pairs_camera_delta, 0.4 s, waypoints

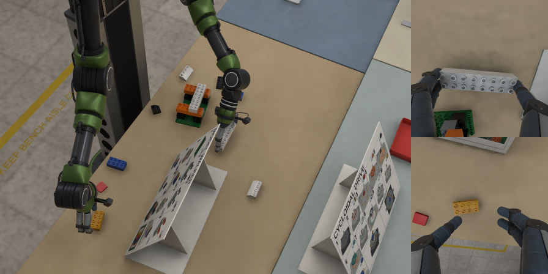R -360 254 1593, -3 66 75, -13 74 -66, 63, tips 0 -40 145, 12 40 146, -12 40 146. L 71 -10 1843, -1 58 81, -42 73 -53, 122, tips 0 68 146, 12 -71 146, -12 -71 147. Base. Camera 1536, 2 -58 -82

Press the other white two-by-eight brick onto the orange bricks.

R: position x=+0 y=+0 z=+0 grip=+1 thumb thumb_x=+0 thumb_y=+0 thumb_z=+0 middle middle_x=+0 middle_y=+0 middle_z=+0 | L: position x=-57 y=-89 z=-18 rotation rx=+0.5 ry=-2.7 rz=-4.7 grip=-15 thumb thumb_x=+0 thumb_y=-40 thumb_z=+2 index index_x=+0 index_y=+34 index_z=+5 middle middle_x=+0 middle_y=+34 middle_z=+5 | base forward=+0 left=+0 turn_left=+0.0
